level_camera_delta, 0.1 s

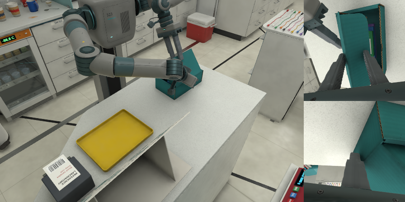R 181 654 858, 41 70 58, -75 -10 65, 0. L 115 561 940, 31 89 -33, -61 45 65, 43. Base. Camera 718, -1 67 74, 100 2 0

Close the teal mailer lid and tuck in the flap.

R497503504500500500500 L491521510484500484499 B500500500
